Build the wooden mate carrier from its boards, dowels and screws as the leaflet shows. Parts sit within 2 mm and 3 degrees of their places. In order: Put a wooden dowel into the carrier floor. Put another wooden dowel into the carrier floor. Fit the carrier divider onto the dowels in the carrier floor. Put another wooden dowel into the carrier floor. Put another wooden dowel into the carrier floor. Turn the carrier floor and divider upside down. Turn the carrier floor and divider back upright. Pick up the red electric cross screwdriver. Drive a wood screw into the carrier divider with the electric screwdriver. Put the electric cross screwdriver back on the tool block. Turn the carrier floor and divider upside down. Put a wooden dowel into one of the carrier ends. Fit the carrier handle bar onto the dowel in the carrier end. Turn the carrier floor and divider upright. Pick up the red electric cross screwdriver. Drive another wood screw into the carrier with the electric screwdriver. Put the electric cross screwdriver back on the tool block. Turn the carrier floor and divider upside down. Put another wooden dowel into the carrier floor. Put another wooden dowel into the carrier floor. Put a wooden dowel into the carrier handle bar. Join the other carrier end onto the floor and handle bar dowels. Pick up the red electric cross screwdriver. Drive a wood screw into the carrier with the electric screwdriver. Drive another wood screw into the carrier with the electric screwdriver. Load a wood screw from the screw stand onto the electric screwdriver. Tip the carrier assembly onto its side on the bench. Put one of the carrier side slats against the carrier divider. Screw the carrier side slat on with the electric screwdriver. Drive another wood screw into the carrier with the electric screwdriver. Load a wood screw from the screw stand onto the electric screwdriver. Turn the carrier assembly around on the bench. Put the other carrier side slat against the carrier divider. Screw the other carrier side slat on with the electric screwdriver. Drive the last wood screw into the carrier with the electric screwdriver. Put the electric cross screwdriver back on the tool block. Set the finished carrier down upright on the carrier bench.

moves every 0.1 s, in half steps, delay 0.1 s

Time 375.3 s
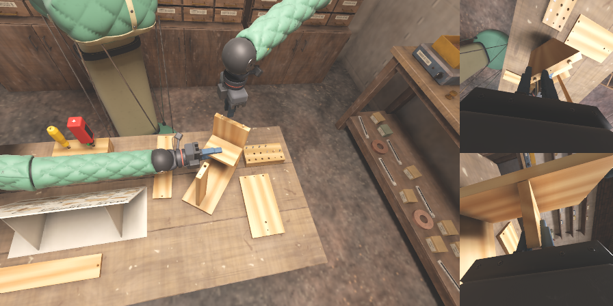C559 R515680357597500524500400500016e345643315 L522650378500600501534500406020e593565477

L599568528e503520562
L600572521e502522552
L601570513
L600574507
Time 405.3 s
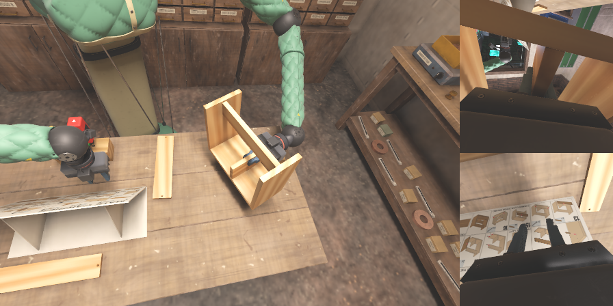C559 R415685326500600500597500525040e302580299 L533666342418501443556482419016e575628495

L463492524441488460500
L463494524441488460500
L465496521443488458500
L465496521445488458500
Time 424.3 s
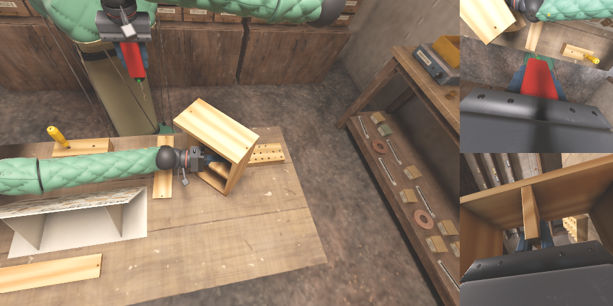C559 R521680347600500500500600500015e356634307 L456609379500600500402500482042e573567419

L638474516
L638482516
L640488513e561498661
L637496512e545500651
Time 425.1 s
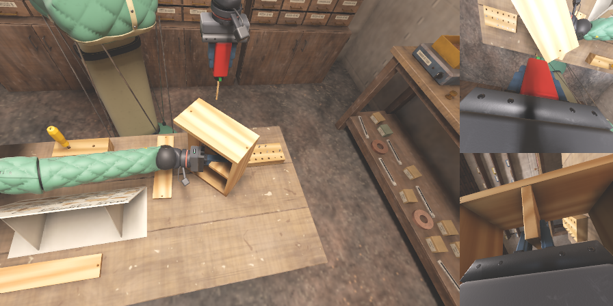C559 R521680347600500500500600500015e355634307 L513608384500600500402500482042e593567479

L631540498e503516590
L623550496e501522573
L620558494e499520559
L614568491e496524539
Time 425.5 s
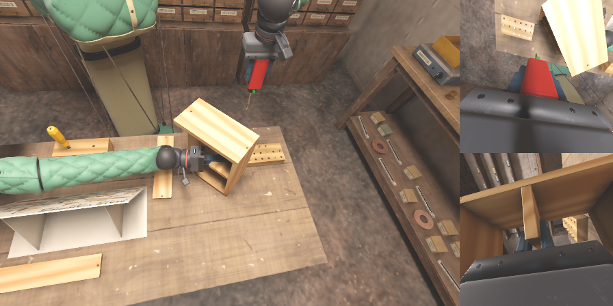C559 R521680347600500500500600500015e355633307 L540618383500600500402500482042e593570497

L607578488e496528525
L595592486e496532511
L585602485e496536501
L567608486e496538488
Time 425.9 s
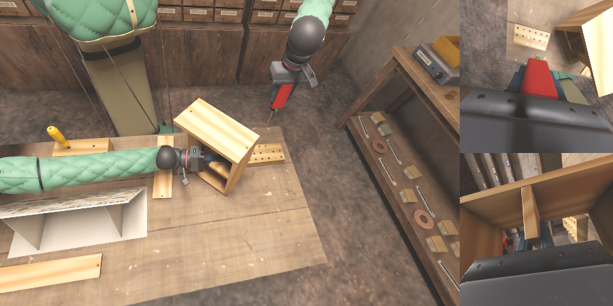C559 R521680347600500500500600500015e355633307 L561637380500600500402500482042e592575503

L553612486e497538478
L533604489
L515586492
L503562495
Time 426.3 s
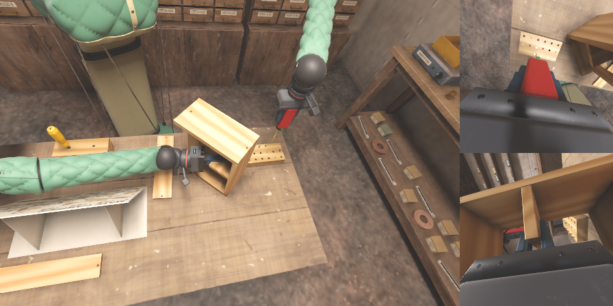C559 R521680347600500500500600500015e355633307 L570659378500600500402500482042e591582501

L498540498
L496518501
hold
hold
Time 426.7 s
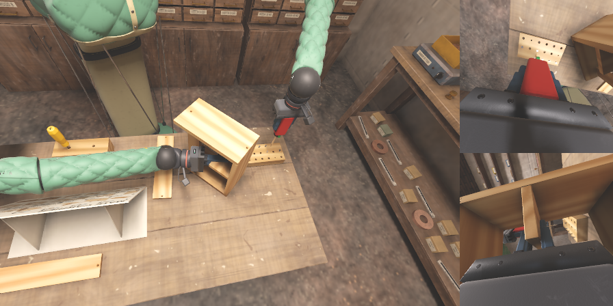C559 R521680347600500500500600500015e355633307 L570665378501600500402501482042e591584501

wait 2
L496494501
L494494499
hold
L496494499
hold
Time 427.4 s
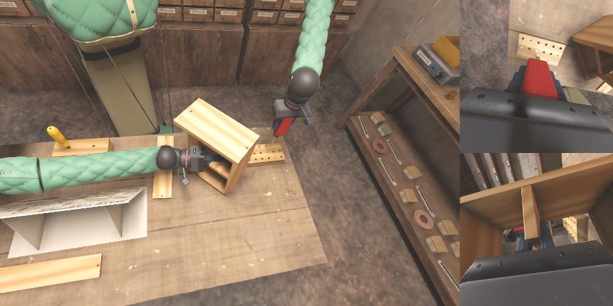C559 R521680347600500500500600500015e355633307 L569665378501600500402501482042e591584500

hold
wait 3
L496514503
L494532503500500502500
L494538503
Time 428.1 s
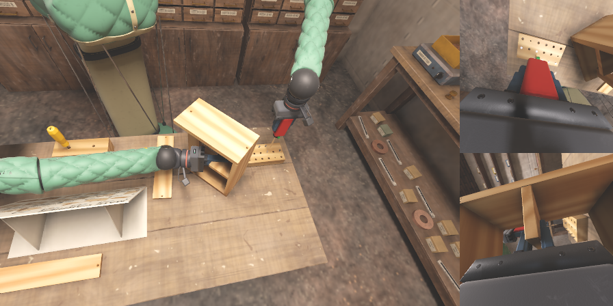C559 R521680347600500500500600500015e355634307 L569668378500600500402500482042e591586500

L496526501
L496512501
hold
hold
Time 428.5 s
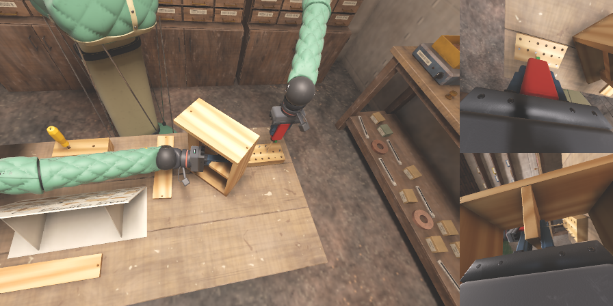C559 R521680347600500500500600500015e355633307 L569673378500600500402500482042e590588499

L498494502
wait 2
L498496500
L498498500
L498502500
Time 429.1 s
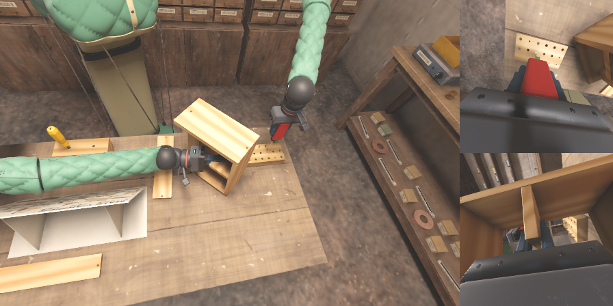C559 R521680347600500500500600500015e355634307 L569673378500600500402500482042e590588499

L498502500
L496502501
L496504503
L496508503
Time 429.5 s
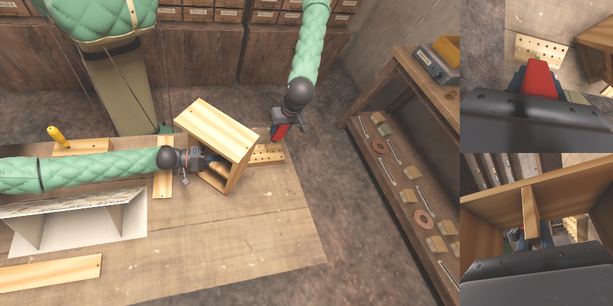C559 R521680347600500500500600500015e355633307 L569674378500600500402500482042e590588499

L498508502
L498508502
hold
hold
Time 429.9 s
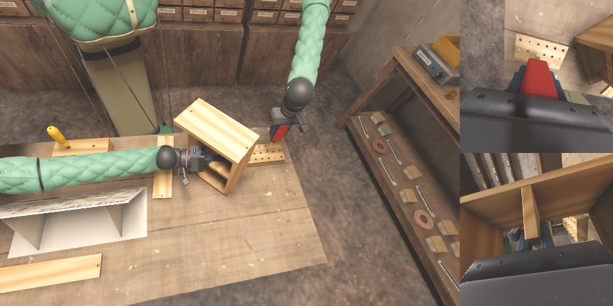C559 R521680347600500500500600500015e356634307 L569674378500600500402500482042e590588499

hold
hold
hold
hold
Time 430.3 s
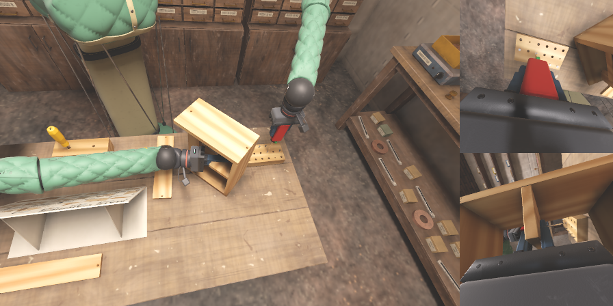C559 R521680347600500500500600500015e356634307 L569674378500600500402500482042e590588499

L494486503
L496462503e503488491
L496436501e505476491
L495420497
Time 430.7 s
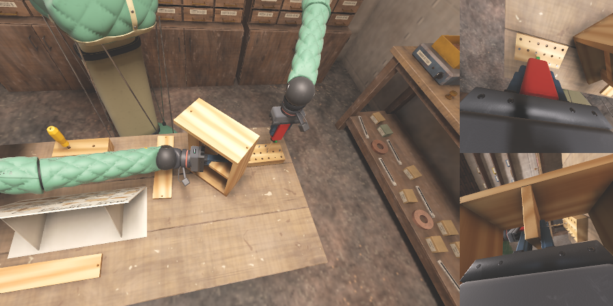C559 R521680347600500500500600500015e355633307 L569671378500600500402500482042e591585500

L494420485
L495420468
L490412447
L483398430
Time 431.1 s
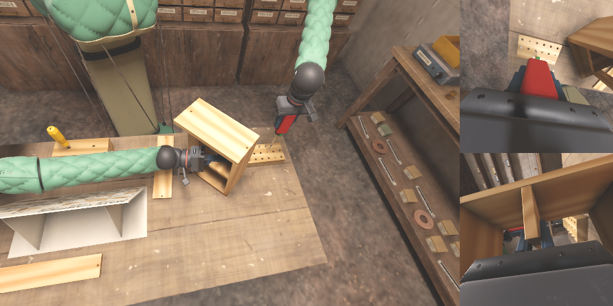C559 R521680347600500500500600500015e355633307 L569655374500600500402500482042e592581496

L473392425e503474413
L463388427e500472407
L453386432e499468411
Re512498498 L444388438
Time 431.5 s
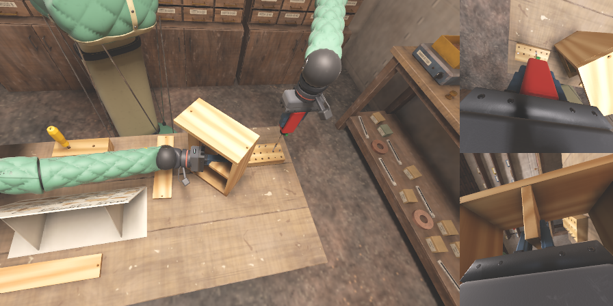C559 R521680347600500500500600500015e355634307 L564634359500600500402500482042e592575480

L437390445
L432392450
L427392458
L422394465
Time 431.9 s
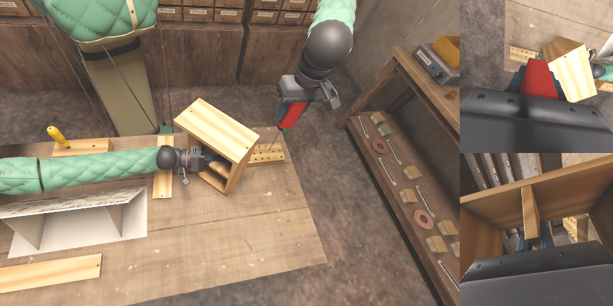C559 R521680347600500500500600500015e356633307 L551612347500600500402500482042e591567465

L421404473
L427424483
L440444491
L455464497
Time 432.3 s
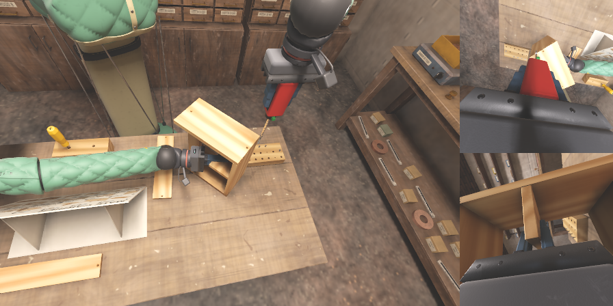C559 R521680347600500500500600500015e356633307 L536595342500600500402500482042e589561454

L472492500
L488512502
L498514502
hold
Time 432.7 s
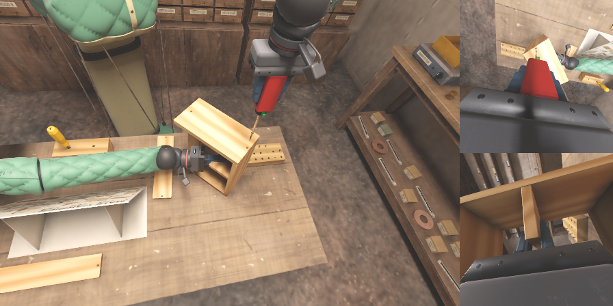C559 R521680347600500500500600500015e356633307 L532594342500600500402500482042e588562453

hold
hold
hold
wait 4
L496508503
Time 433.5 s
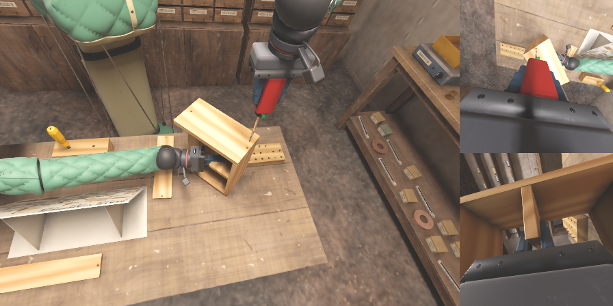C559 R521680347600500500500600500015e356633307 L532595342500600500402500482042e588562453

L496520501
L496526501500500498500e497514490
L496526501e497512490
L496524503e497510490
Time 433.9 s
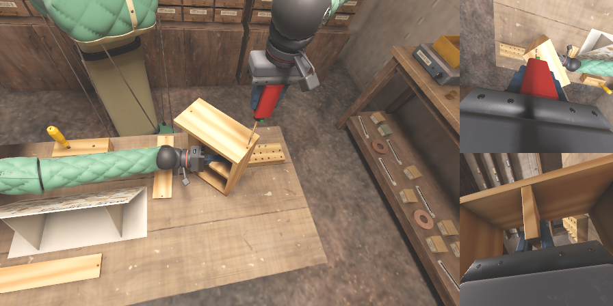C559 R521680347600500500500600500015e356633307 L532600341500600500402500482042e588563453

L496522503
L496510501
hold
hold
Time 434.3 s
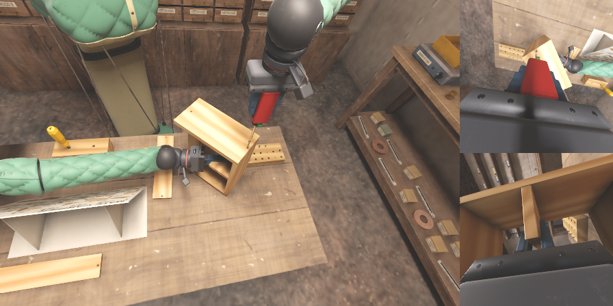C559 R521680347600500500500600500015e356633306 L532604342500600500402500482042e588565453

hold
hold
L498504500
L498514500
L496520501
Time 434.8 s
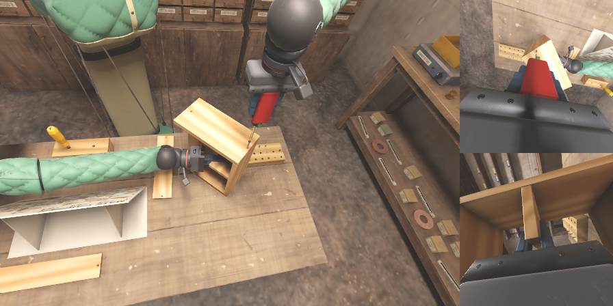C559 R521680347600500500500600500015e356634306 L532605342500600500402500482042e588566454

L496518501
L496510503
hold
L498512502
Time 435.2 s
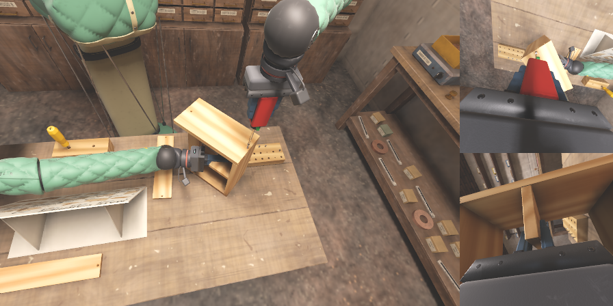C559 R521680347600500500500600500016e356633306 L532607342501600500402500482042e588566454

L498512500
L498512500
L498514502
hold
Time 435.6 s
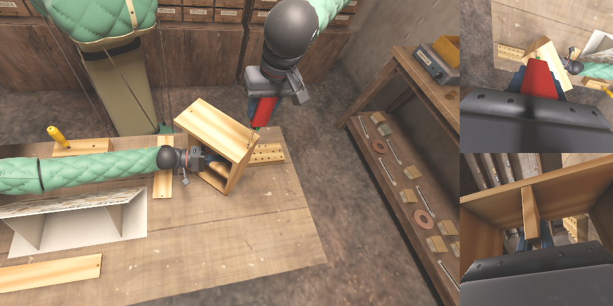C559 R521680347600500500500600500016e356634306 L532608341501600500402501482042e588567453

L496514503
hold
hold
hold
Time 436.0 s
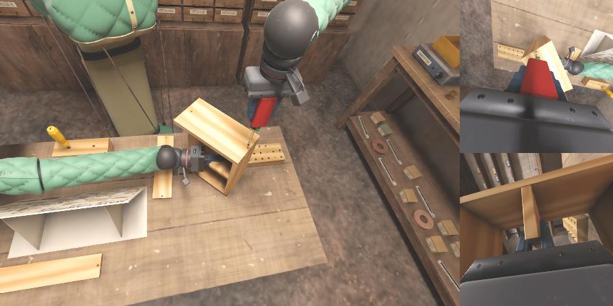C559 R521680347600500500500600500016e356634306 L532608341501600500402501481042e588567453

hold
hold
hold
hold
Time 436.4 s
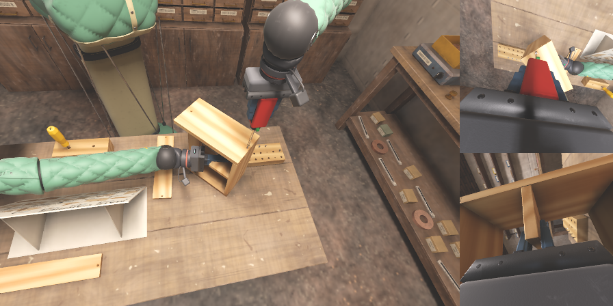C559 R521680347600500499500600500016e356634306 L532608341501600500402501481042e588567453

L498514502
L498518502
L496524503
L496526503
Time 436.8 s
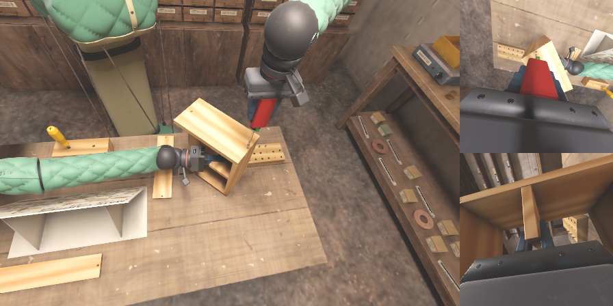C559 R521680347600500499500600500016e356634306 L532609341500600500402500481042e588567454

L496528503
L498528500
hold
L498528502
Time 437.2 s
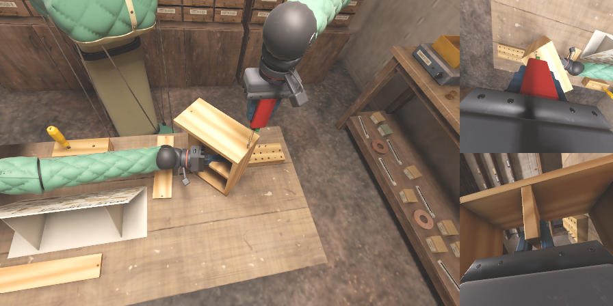C559 R521680347600500499500600500016e356634306 L532609341501600500402501481042e588567453

hold
L496528503
hold
L496528503
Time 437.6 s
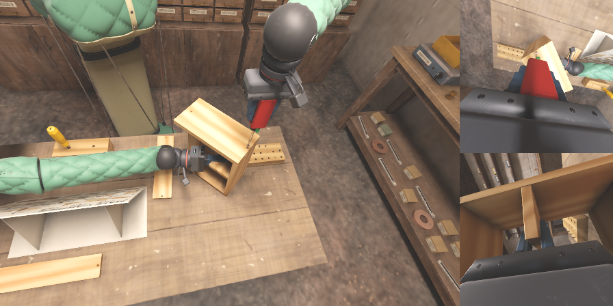C559 R521680347600500499500600500016e356634306 L532609341501600500402501481042e588568453

hold
L498528502
hold
hold
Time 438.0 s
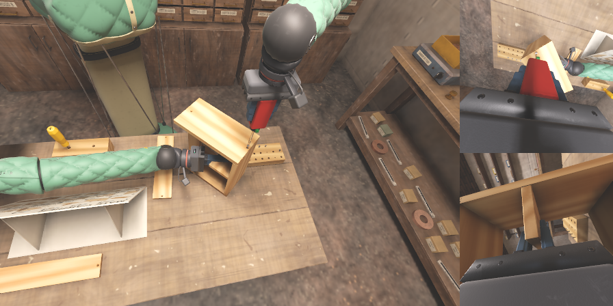C559 R521680347600500499500600500016e356634306 L532610341501600500402501481042e588568453

L496528503
hold
L496528503
hold
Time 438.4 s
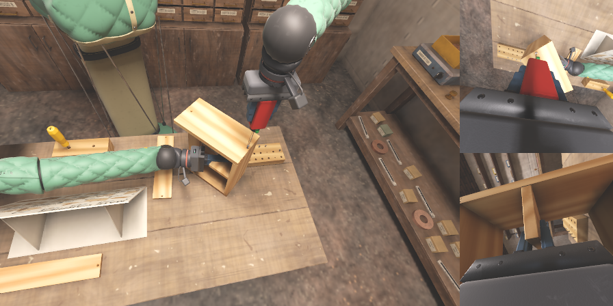C559 R521680347600500499500600500016e356634306 L532610341501600500402501481042e588568453

hold
L498528502
hold
hold
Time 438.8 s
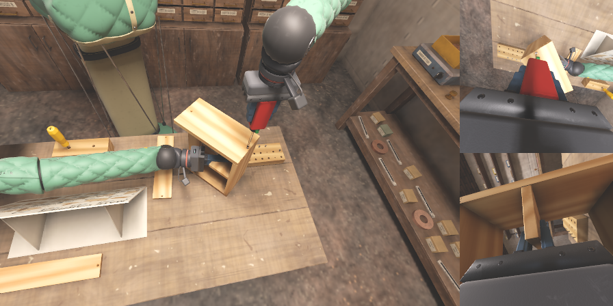C559 R521680347600500499500600500016e356634306 L532610341500600500402500481042e588568453

L496528503
hold
hold
L496528503
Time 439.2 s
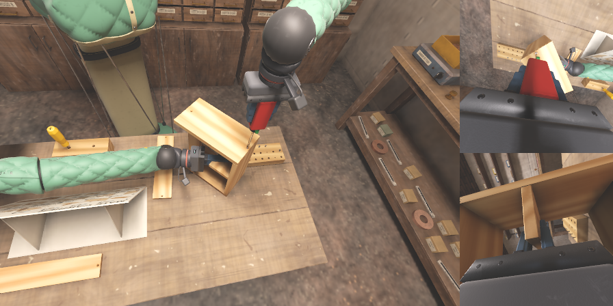C559 R521680347600500499500600500016e356634306 L532611341501600500402501481042e588568453

hold
hold
L498528502
hold
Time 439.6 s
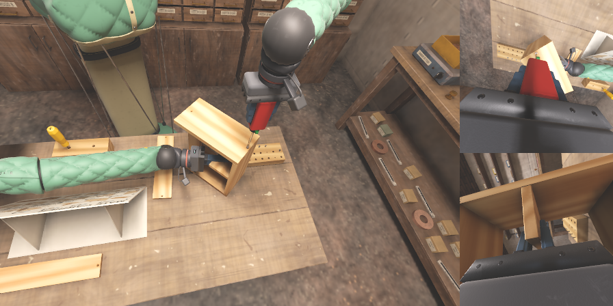C559 R521680347600500499500600500016e356634306 L532611341501600500402501481042e588568453

hold
L496528503
hold
L496528503
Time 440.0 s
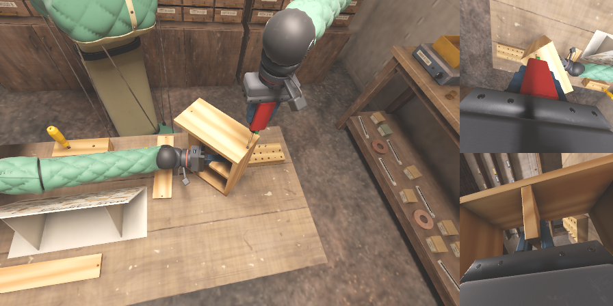C559 R521680347600500499500600500016e356634307 L532611341500600500402500480042e588569453

hold
L496528503
hold
L498528502
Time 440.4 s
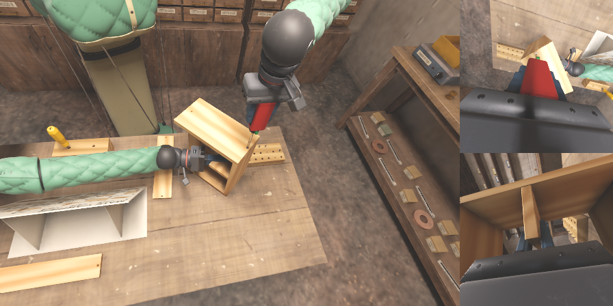C559 R521680347600500499500600500016e356634307 L532612341501600500402501480042e588569453

L498528502
hold
L496528503
L496528503
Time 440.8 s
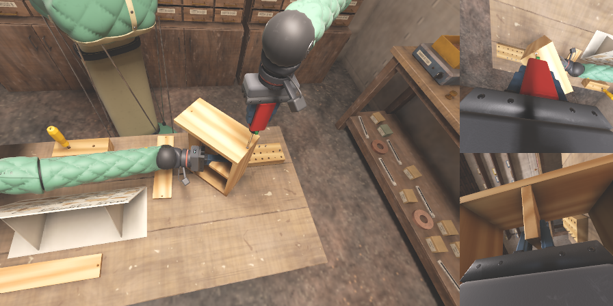C559 R521680347600500499500600500016e356634307 L532612341500600500402500480042e588569453

L496528503
hold
L496528503
L498528502
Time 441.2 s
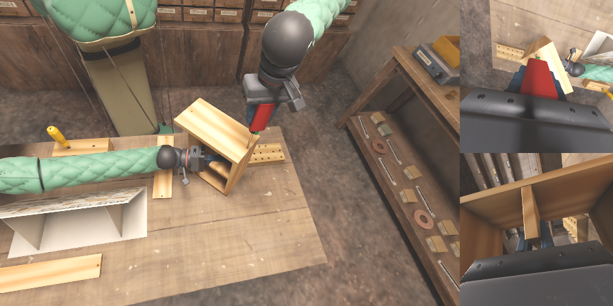C559 R521680347600500499500600500016e356634307 L532612341501600500402501480042e588569453

L498530502
hold
hold
L496530503
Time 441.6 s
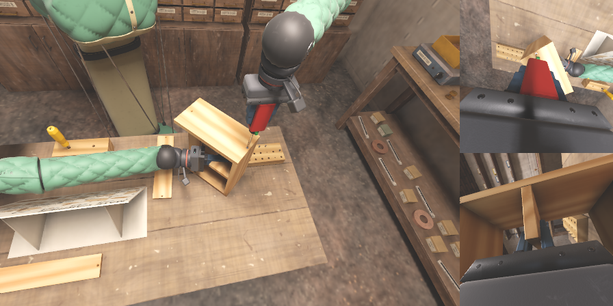C559 R521680347600500499500600500016e356634307 L532613341500600500402500480042e588569453

hold
hold
L496530503
hold
